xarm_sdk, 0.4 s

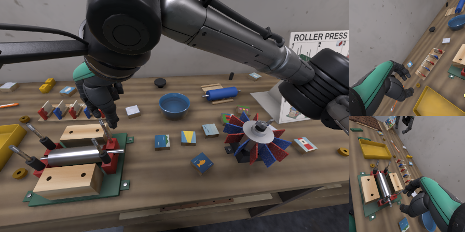R 375 96 187, -1 5 -100, 77 64 3, 29, tips 15 25 125, 23 69 126, 6 69 125, -10 40 66, -22 39 60. L 498 449 242, -1 0 -100, -90 43 1, 28, tips 15 -26 124, 24 -68 125, 6 -69 126, -10 -40 66, -21 -39 60. Base. Head -7 36. Camera 162 -10 392, 69 -10 -71, -12 -99 2
right.set_servo_cartesian([374.9, 96.3, 186.6, 178.6, -2.2, 129.8])
right.set_gripper_position(258)
right.move_thumb(15.3, 24.5, 124.8)
right.move_index(23.4, 68.8, 125.7)
right.move_middle(6.3, 68.6, 125.2)
right.move_ring(-9.9, 40.0, 66.0)
right.move_little(-21.5, 38.7, 59.7)
left.set_servo_cartesian([497.8, 449.0, 242.4, 179.6, -0.2, -115.3])
left.set_gripper_position(248)
left.move_thumb(14.8, -25.6, 124.3)
left.move_index(24.0, -68.3, 125.0)
left.move_middle(5.8, -68.8, 125.6)
left.move_ring(-9.9, -40.1, 66.0)
left.move_little(-21.0, -39.4, 59.6)
base.move(0.0, 0.0, 0.0)
head.move(-7.0, 35.6)

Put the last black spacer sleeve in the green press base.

right.set_servo_cartesian([450.4, 4.8, 187.2, 177.3, -6.1, 113.6])
right.set_gripper_position(262)
right.move_thumb(15.3, 24.7, 124.8)
right.move_index(23.4, 68.9, 125.7)
right.move_middle(6.3, 67.8, 125.3)
right.move_ring(-10.0, 40.0, 65.7)
right.move_little(-21.1, 39.2, 59.3)
left.set_servo_cartesian([497.8, 448.1, 242.4, 179.5, -0.1, -115.3])
left.set_gripper_position(253)
left.move_thumb(14.8, -25.4, 124.3)
left.move_middle(5.8, -69.0, 125.6)
left.move_ring(-10.0, -40.0, 65.9)
left.move_little(-20.7, -39.5, 59.7)
head.move(-7.1, 35.6)
